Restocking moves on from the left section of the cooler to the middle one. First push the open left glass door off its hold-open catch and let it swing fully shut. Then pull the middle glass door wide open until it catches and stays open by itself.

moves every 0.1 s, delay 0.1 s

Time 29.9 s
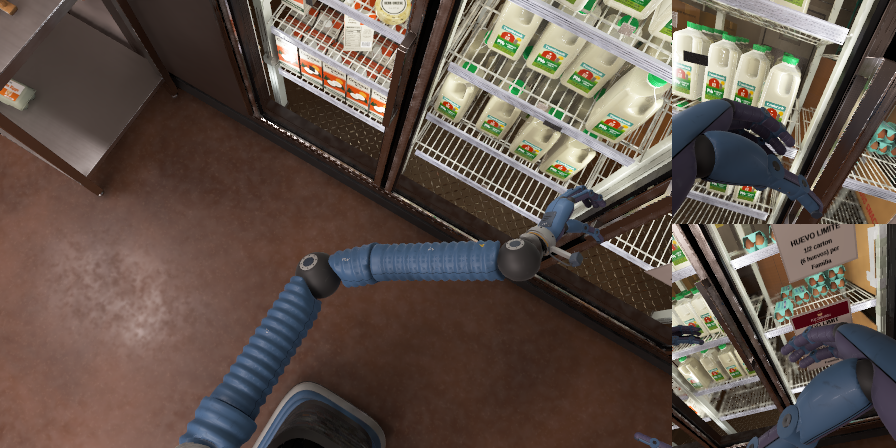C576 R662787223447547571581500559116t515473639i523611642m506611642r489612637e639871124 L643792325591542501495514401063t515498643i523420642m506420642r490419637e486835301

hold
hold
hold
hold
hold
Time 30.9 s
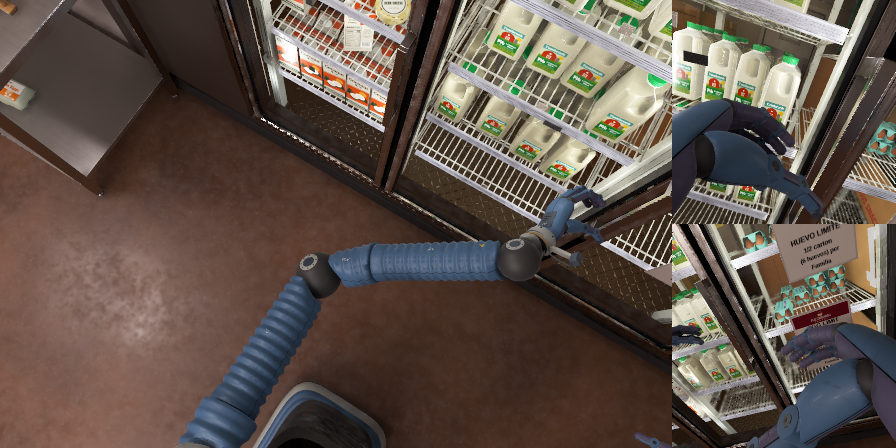C576 R662787223447547571581500559116t515473639i523611642m506611642r489612637e639871124 L643792325591542501495514401063t515498643i523420642m506420642r490419637e486835301

hold
hold
hold
hold
hold
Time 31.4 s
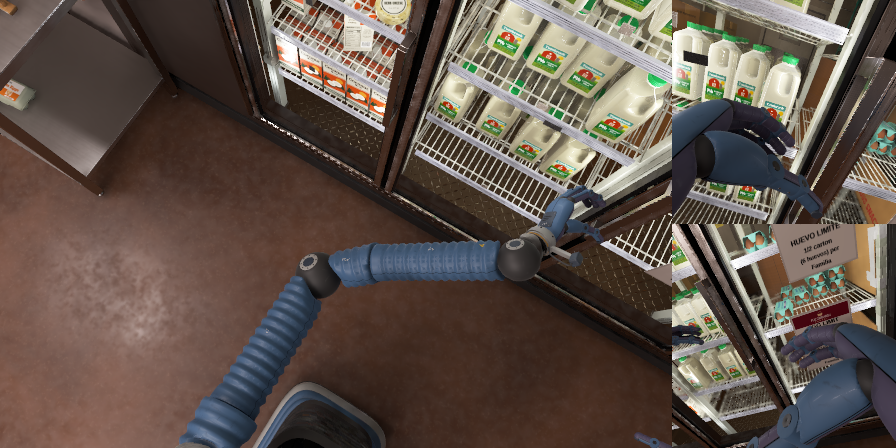C576 R662787223447547571581500559116t515473639i523611642m506611642r489612637e639871124 L643792325591542501495514401063t515498643i523420642m506420642r490419637e486835301

hold
hold
hold
hold
hold
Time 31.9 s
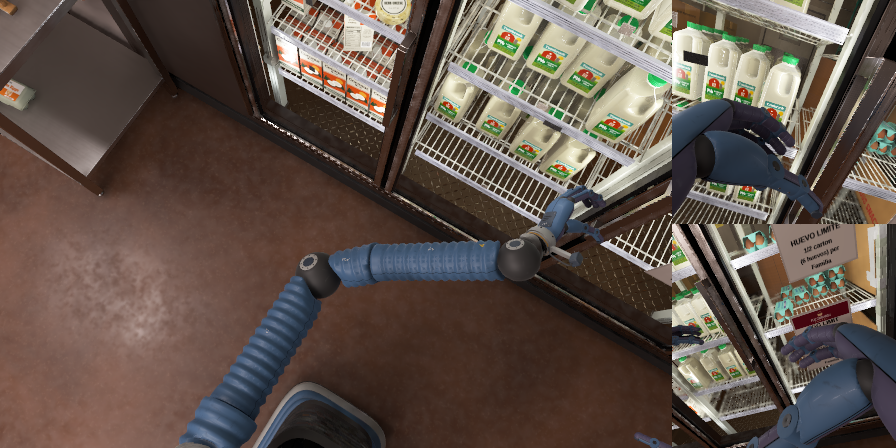C576 R662787223447547571581500559116t515473639i523611642m506611642r489612637e639871124 L643792325591542501495514401063t515498643i523420642m506420642r490419637e486835301

hold
hold
hold
hold
hold
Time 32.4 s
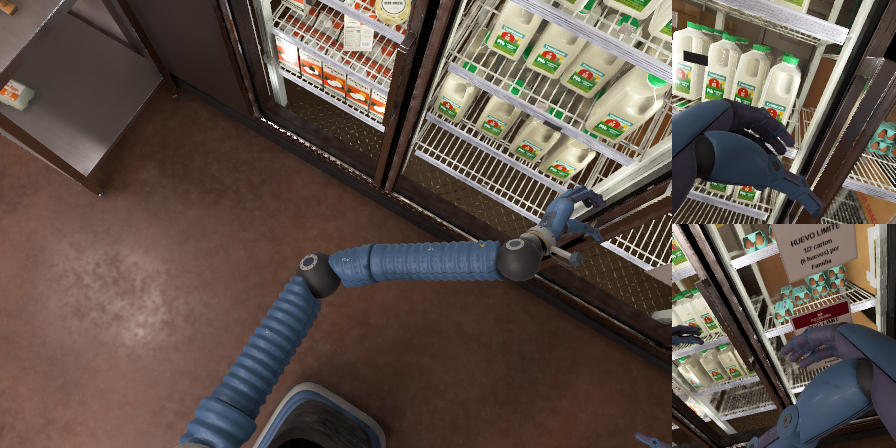C576 R662787223447547571581500559116t515473639i523611642m506611642r489612637e639871124 L643792325591542501495514401063t515498643i523420642m506420642r490419637e486835301

hold
hold
hold
hold
hold
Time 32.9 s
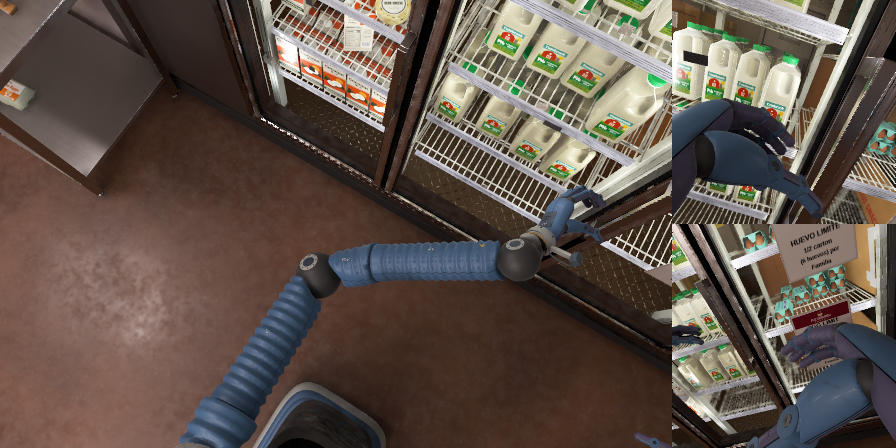C576 R662787223447547571581500559116t515473639i523611642m506611642r489612637e639871124 L643792325591542501495514401063t515498643i523420642m506420642r490419637e486835301

hold
hold
L500498500
L510498502
L521498505
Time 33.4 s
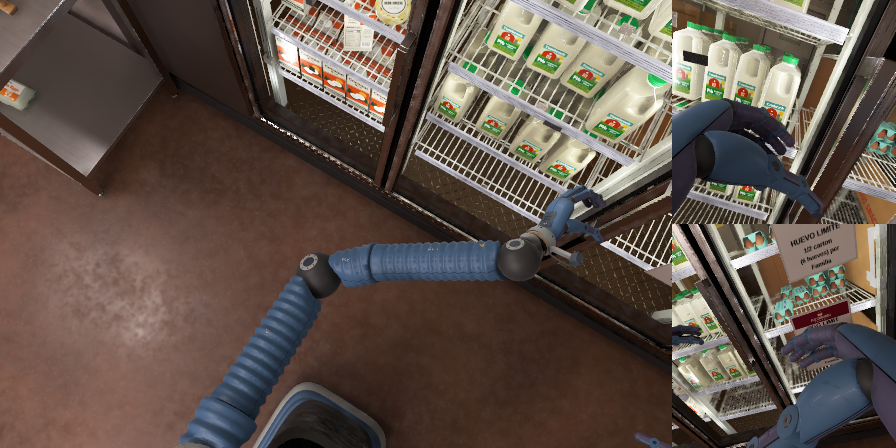C576 R662787223447547571581500559116t515473639i523611642m506611642r489612637e639871124 L644792325591542501495514401063t515498643i523420642m506420642r490419637e488835300

L527499506500499500500e525487489
L528499505e526485488
L525498501e524487488
L522498496e520484491
L518498493e514479496
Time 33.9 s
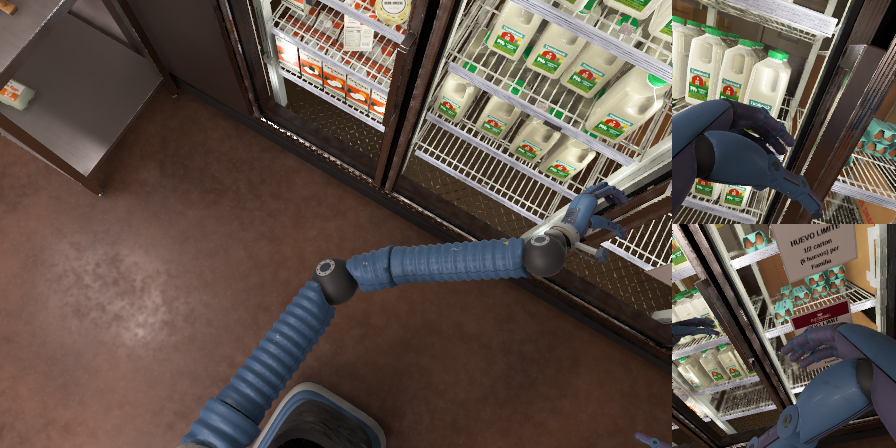C576 R662787223447547571581500559116t515473639i523611642m506611642r489612637e639871124 L658793327590543502495514401063t515498643i523420642m506420642r490419637e498827295

L515496491e511476498
L514497490e511478497
L514498490e516491490
L511498489
L506499486500501500500
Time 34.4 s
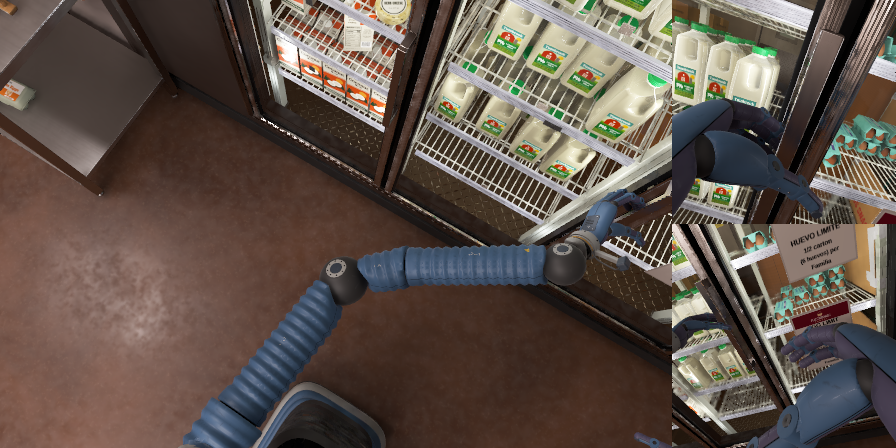C576 R662787223448547571581500559116t515473639i523611642m506611642r489612637e640871124 L667793322591542502495514401063t515498643i523420642m506420642r490419637e503820293

L496497485501502500500
L487497482500503500500
L476497472500505500500i500504500r500505500
L465496462501507499500i500507500m500504499r500508499e475518514
R497497498 L457496457501508499500i499509500r499510499e468519516
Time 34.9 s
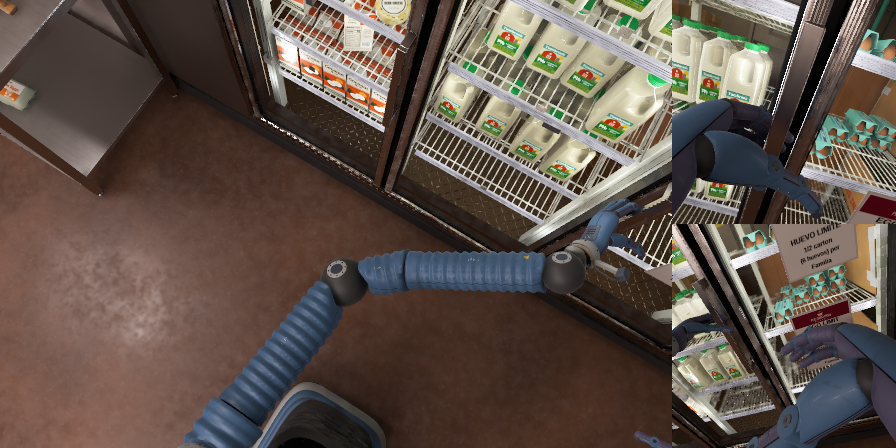C576 R662787224447547571581500559116t515473639i523611642m506611642r489612637e640871124 L663793313590543496489515402068t515498643i524414642m506417643r490413638e496825297

L455497457500509500500i499508500m500504499r500509499e468518515
L455497460501510500500i500506499r500507499e468516514
L455500462501510500500m500499500r500506499e467515513
R500498500 L453499465500510500500r500505499e465513513
L451498466500511500500e464511512
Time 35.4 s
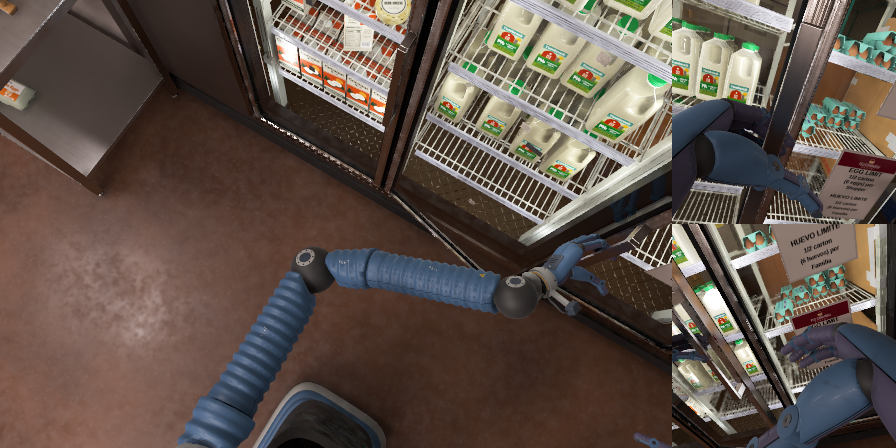C576 R662787224447547571581500559116t515473639i523611642m506611642r489612637e639871124 L639793292589542482473516405062t515498643i523422642m506421642r489420637e477833306

L449498467500511500500r500504499e462511512
L448498469501510500500i499502501e462508511
L447499471501510500500e459508511
L446498473500511500500e457506510
L445498476500511500500e455505509
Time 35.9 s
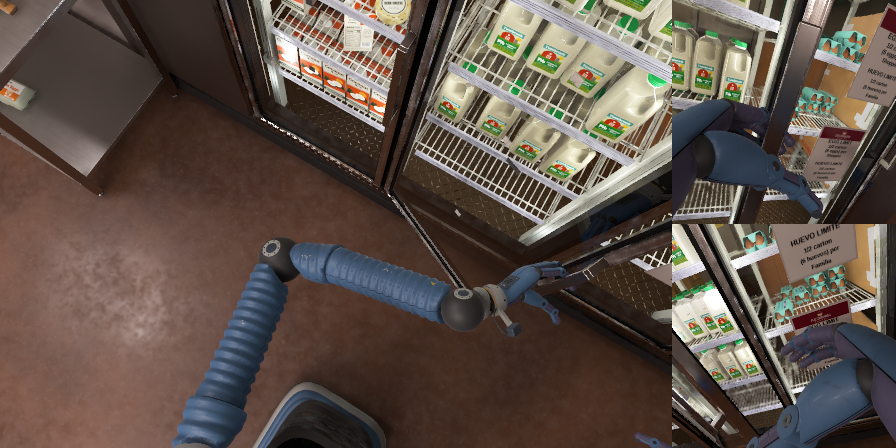C576 R662787223447547571581500559116t515473639i523611642m506611642r489612637e639871124 L613793277585542467457517411063t515498643i523420642m506420642r489420637e455837312

L444498478501511500500i500504500r500503499e453503508
R498498500 L443499480501510500500e450501507
L442498482500510500500e447499505
L442498484500511500500r501503500e444498503
L441498486501511500500e441496501
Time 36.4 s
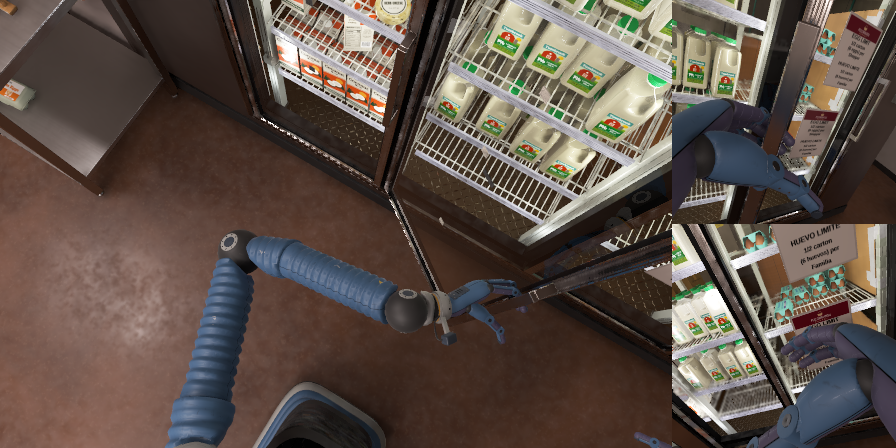C576 R662787224447547571581500559116t515473639i523611642m506611642r489612637e639871124 L584793268577542453442517420063t515498643i523419642m506420642r489420637e428837316

L441499488501510500500e437494500
R499498499 L440498490501510500500i501506499
L440498493501511499500
L440498495501511499500i501507500
L440498498501510499500
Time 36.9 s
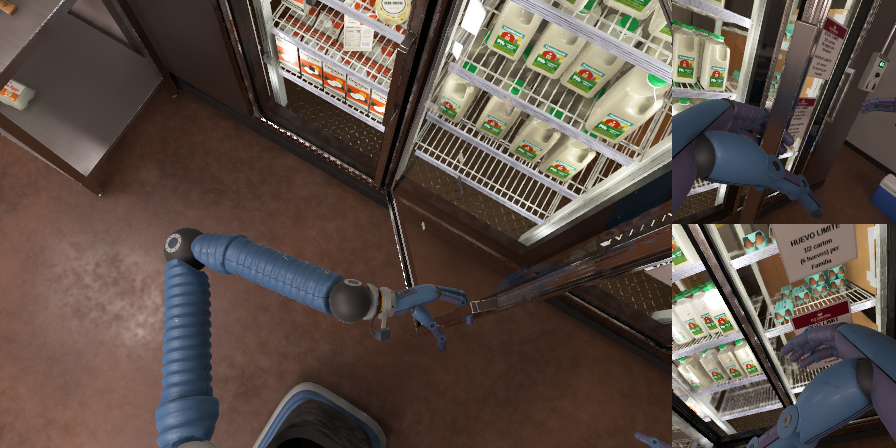C576 R662787224447547571581500559116t515473639i523611642m506611642r489612637e639871124 L554793264568542440429518432064t515498643i523419642m506420642r490420637e394832314

L439498500501510499500i500507500r499502500
L439498502501510499500i500508500
L440498504501510499500
L441498507501511499500i500509500r500501500
L441498509501511499500
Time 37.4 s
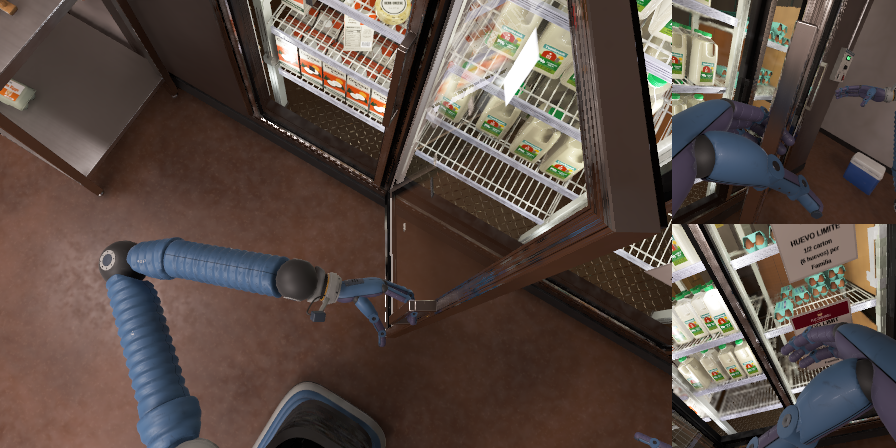C576 R662787223447547571581500559116t515473639i523611642m506611642r489612637e639871124 L523793267556542429418519446064t515498643i523418642m506420642r489421637e360827301

L442498511501510499500
L442498513501510499500i500510500
L443498516502511499500r500500499
L444498518502511499500r500499500e467493473
L448498518501510499500i501509500
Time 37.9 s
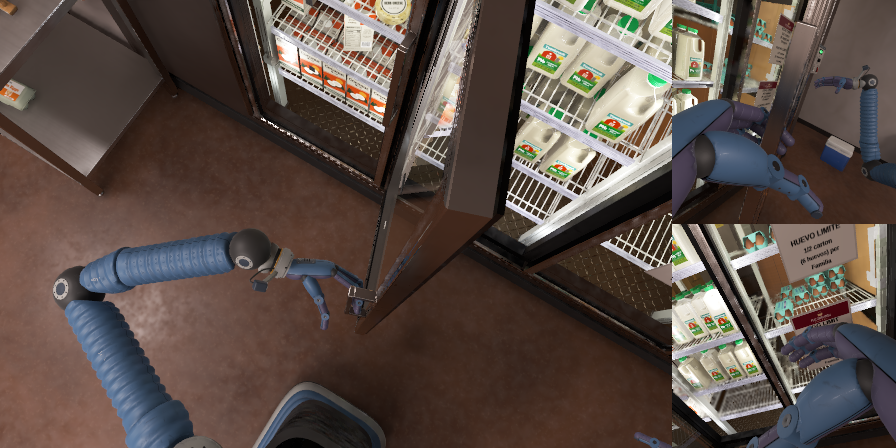C576 R662787224447547571581500559116t515473639i523611642m506611642r489612637e639871124 L494793275543542420410519462063t515498643i523420642m506420642r489421637e339826285

L453498518501509498500
L459499518501508498500i501506499
L463499517501508499500e494510491
L466499516501508500500i500501500e504526497
L468499517501507500500i500499500e512537501
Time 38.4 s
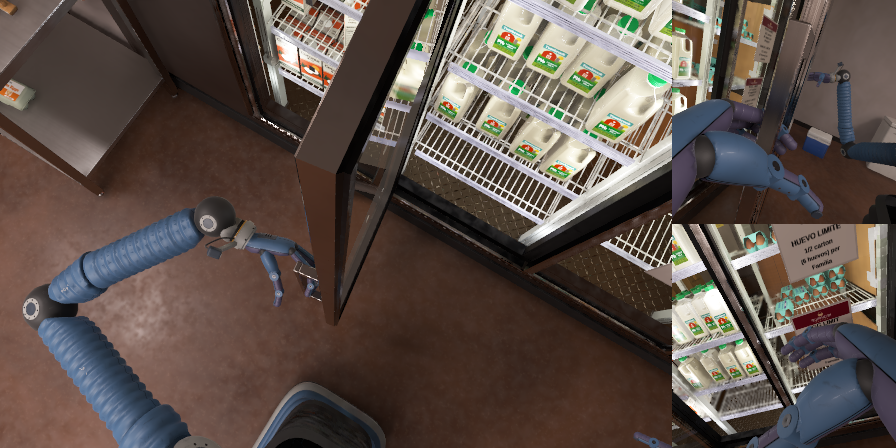C576 R662786224448547571581500559116t515473639i523611642m506611642r489612637e639871124 L472793286532542415406521475060t515498643i523426642m506420642r489420638e331827278

L472499515501507500500i500499500e515537503
L476499512501506499500i500499500e516532504
L485498507i500498501e511519503
L494499501501502500500i500498501e507510503
Li500498501e504503503
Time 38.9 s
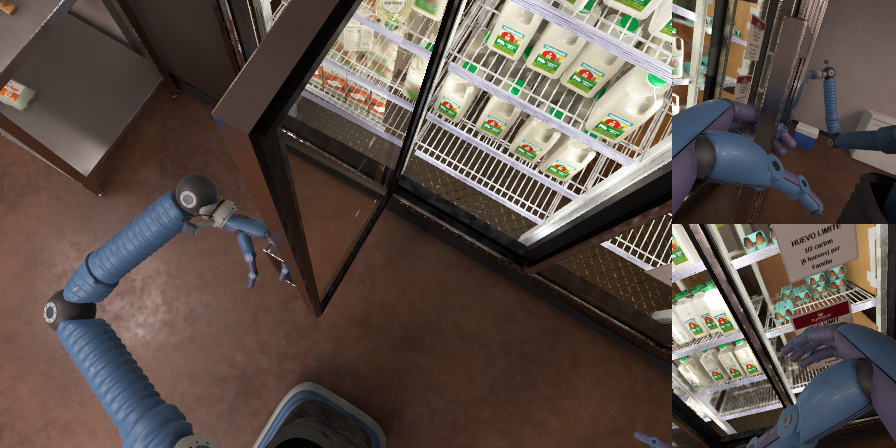C576 R661786224447547571580500559116t515473639i523611642m506611642r489612637e639871124 L460793294526542413404522482060t515498643i523423642m506423641r489420638e336838278

Li500499500m500496501
L501498496i500499500
hold
Lm500497501
Lt500501500i500500499m500496501r500499500
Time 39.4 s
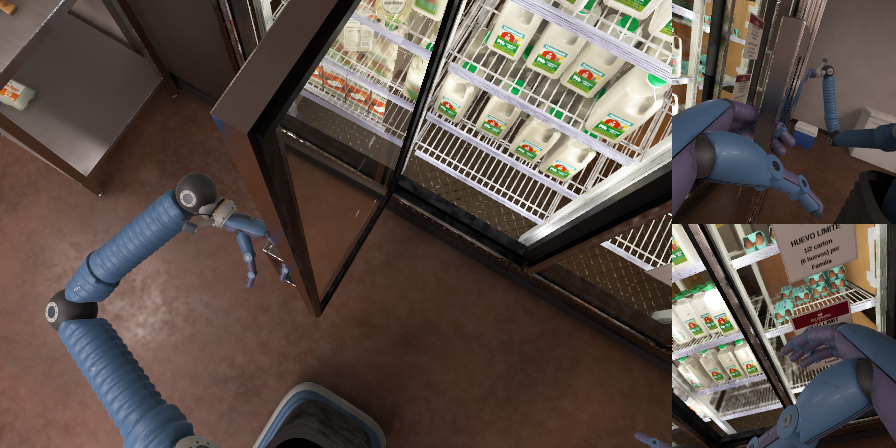C576 R662786224448547571581500559116t515473639i523611642m506611642r489612637e639871124 L460793293525542413404521483063t515498643i523420643m506421642r489420638e336838279

L501498503t500504499i500496499m501492500r500495500
L504498511t500507498i500492499m501487500r500492500
L506499520t500510498i500489500m501483499r500490500
L508499527t500510501i500489500m500481499r500489500
L500498531500498501500t500511499i500490500r500489500
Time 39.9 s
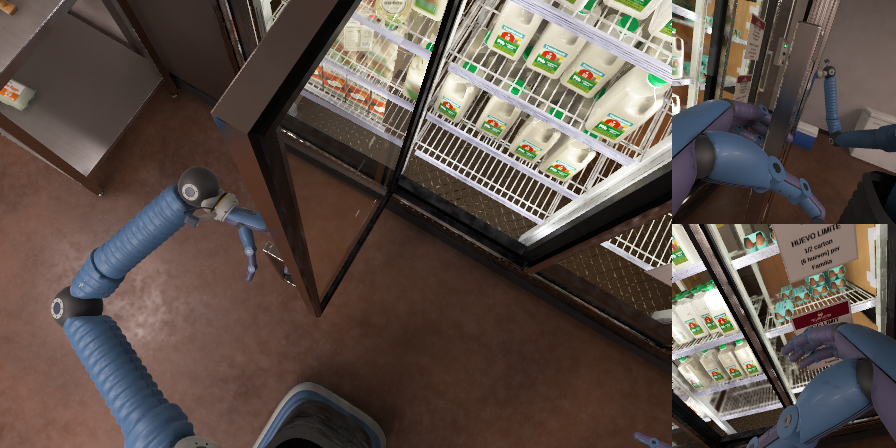C576 R662786224448547571581500559116t515473639i523611642m506611642r489612637e639871124 L462793299525542413404521483084t515506642i523409642m507406642r489410638e342841283

L486498533500495502500t500510499i500490500m499493500r500489500
L470498531501492504500t500511498i500490501m500496501r500490500e482481491
L459497527501490505500t500511498i500490501m500494501r500490500e470473482
R499498498 L454495522501489506500t500510497i500492500m500494500r500491500e466471476
L455494516501489506500e475489477
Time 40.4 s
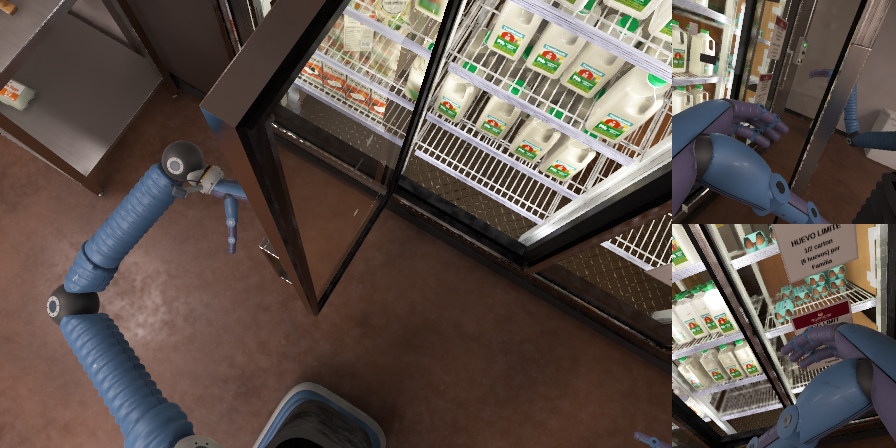C576 R662786223448547571581500559116t515473639i523611642m506611642r489612637e639871124 L450792316533544417406516471115t515522641i523392643m506392642r489392638e332831277

L456491511501488506500e488513481
L454490505500486507500i500499500e499532485
R500499499 L451487501500485508500e498528485
L453486499501486508500
L460487497501489506500
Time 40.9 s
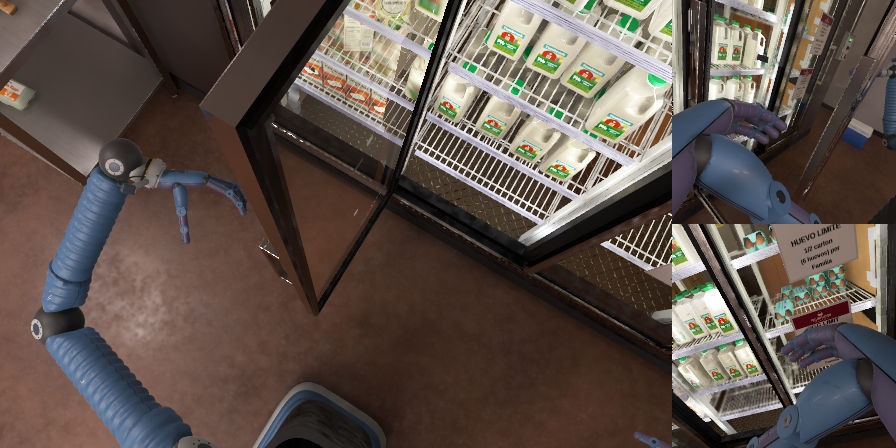C576 R662787224447547571581500559116t515473639i523611642m506611642r489612637e639872124 L426788322547550427415505448116t515527639i523389642m506389642r489388638e327840268

L471489497500492505500
R501499499 L482493498500495503500
L493496498500498502500
hold
hold
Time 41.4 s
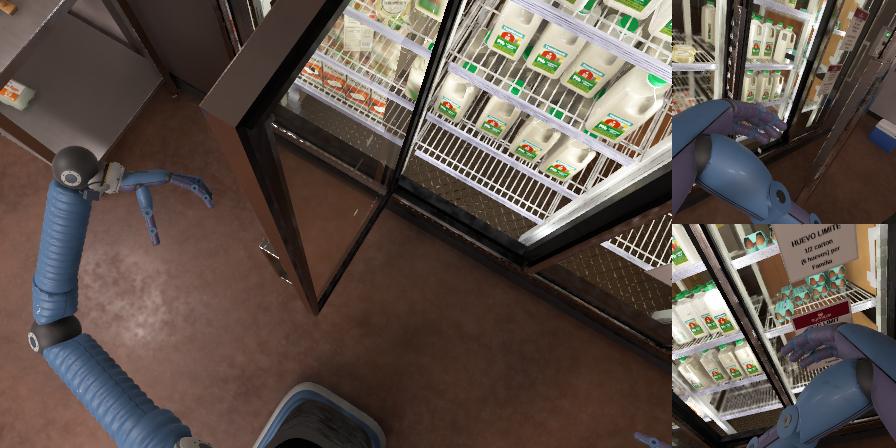C576 R662786224447547571581500559116t515473639i523611642m506611642r489612637e639871124 L415785322552553433421500438116t515527639i523389642m506389642r489388638e326842265

L500498498
hold
hold
R500499499 L502498497
L503498497
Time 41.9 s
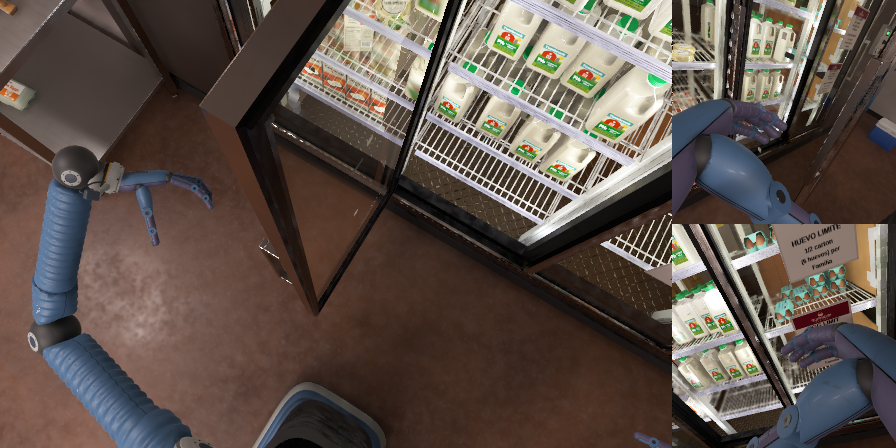C576 R662786224448547571581500559116t515473639i523611642m506611642r489612637e639871124 L415785322552553433421500439116t515527639i523389642m506389642r489388638e326842265

hold
hold
hold
hold
hold
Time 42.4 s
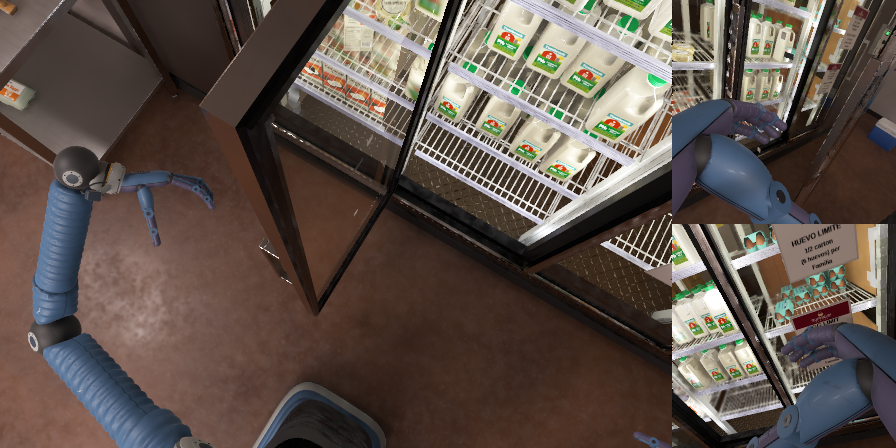C576 R662786224448547571581500559116t515473639i523611642m506611642r489612637e639871124 L416785322552553433421500439116t515527639i523389642m506389642r489388638e326842265

hold
hold
hold
hold
hold
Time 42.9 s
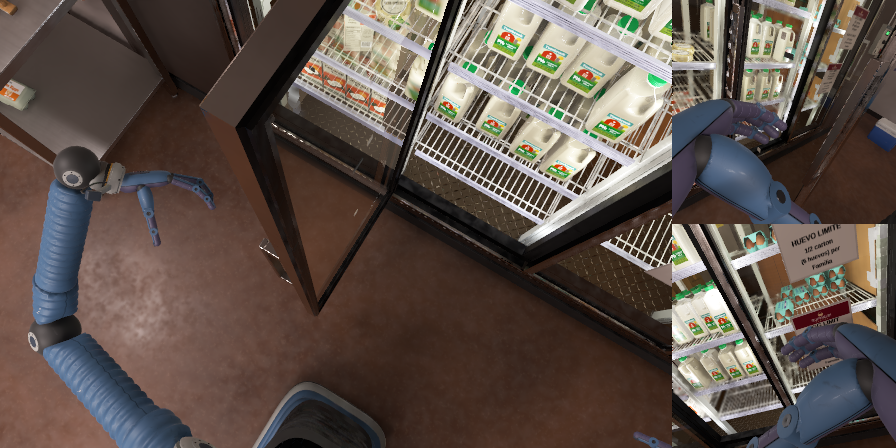C576 R662786224448547571581500559116t515473639i523611642m506611642r489612637e639871124 L416785322552553433421500439116t515527639i523389642m506389642r489388638e326842265

hold
hold
hold
hold
hold
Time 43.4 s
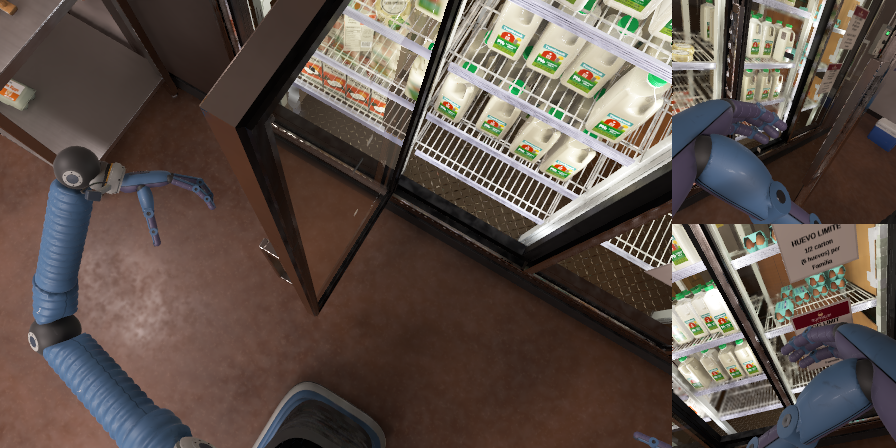C576 R662786224448547571581500559116t515473639i523611642m506611642r489612637e639871124 L416785322552553433421500439116t515527639i523389642m506389642r489388638e326842265

hold
hold
hold
hold
hold
